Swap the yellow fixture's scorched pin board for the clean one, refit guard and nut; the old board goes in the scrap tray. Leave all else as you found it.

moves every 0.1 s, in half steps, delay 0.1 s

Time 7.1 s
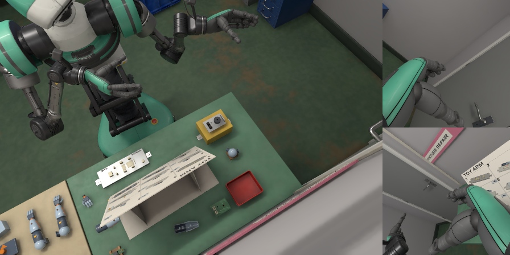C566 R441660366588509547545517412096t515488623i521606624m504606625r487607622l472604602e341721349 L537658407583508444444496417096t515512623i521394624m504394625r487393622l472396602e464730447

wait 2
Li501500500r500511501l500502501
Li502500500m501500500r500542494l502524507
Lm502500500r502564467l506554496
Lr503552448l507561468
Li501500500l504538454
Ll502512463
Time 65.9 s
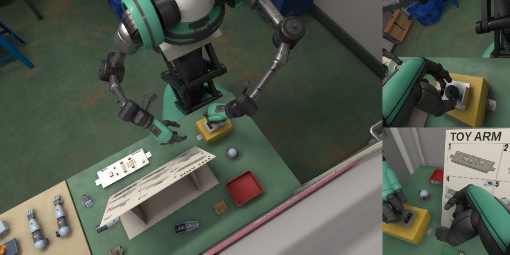C566 R476726343556577531549500413026t515518624i515575625m506543574r490540566l479539560e397723415 L513737362499600500592501460029t515475624i524432626m507431626r490459566l479461560e579682420

L498502501500592497500t500501500i500507500m500506500
L500502500500556497500i500507500m500506500
L500504500500484497500i500501499m500506499
L502504499497420497500m500506500e572508536
L503504497497390500500t500494499i499506498m500501499
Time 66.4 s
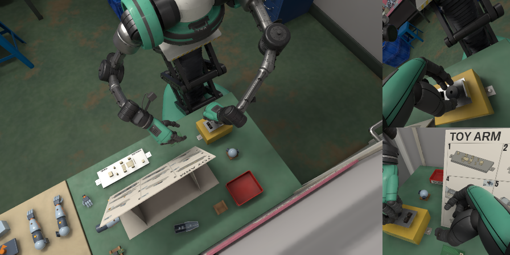C566 R475726343556577531549500413026t515518624i515575625m506543574r490540566l479539560e397723415 L512738362499600500571501430024t515477625i524437626m507440626r490459566l479461560e565680412

L506502498498384501500t502489498i499509499m500502499r500500498l500500498e598504564
L504500499498382501500t503485497i499509498m499504497r500500497l501500497
L503500500498386501500t504487497m499506497
L503502500498398501500r500500497l501499497e557470546
L504500502498410501500r500500497
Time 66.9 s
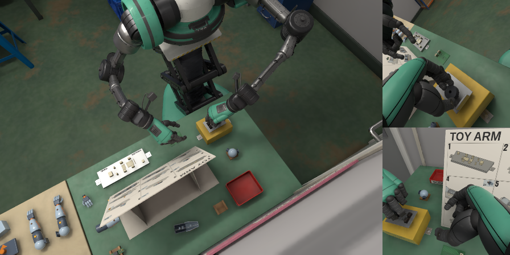C566 R475726343556577531549500413026t515518624i515575625m506543574r490540566l479539560e397723415 L513738361500600500597500524021t513475624i525439626m506440625r490460563l479461557e588680427

L503500503498416501500t505488498m500505498l500500498e526478525
L501500504498418501500i498509498r500500497l500500498
L501500504498418501500
L500502506500412500500t506488497i498510497r500499497l500499498
L500500506500400500500
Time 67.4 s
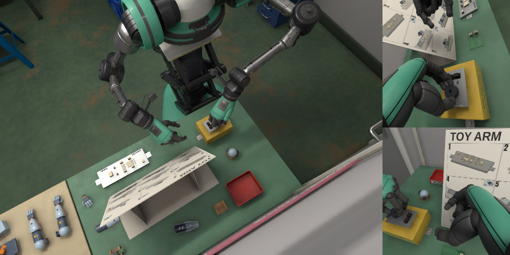C566 R476726343556577531549500413026t515518624i515575625m506543574r490540566l479539560e397723415 L514738361500600500555500584021t514474624i525438627m506439626r490460559l479460554e594676432

L498500504497390500500e464532470
L498500504497386500500t506490498r499499498l500499498
L497500505497384500500e430534444
L497500505497384500500
L495498504497396500500t502494499i498506498m500503499
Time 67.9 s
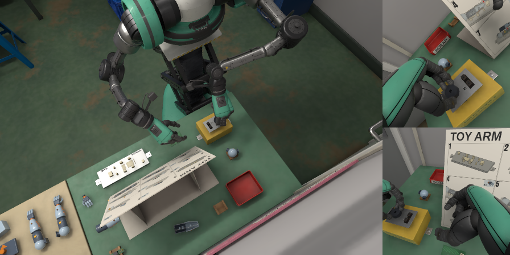C566 R476726343556577531549500413026t515518624i515575625m506543574r490540566l479539560e397723415 L515738362499600500459499591021t516474624i525438626m506439625r490458556l478459551e583684424

L493498504499418498500t500499500i500501500m500501500r500500501l500500501e428520464
L494496502499466498500t500501500i500499500m500499500e468482477
L496496501499538498500t500502500i500499500m500498500e528456502
L497496500500590500500t500503499i500499499m500499499
L498496501500612500500t500503500i500498500m500498500
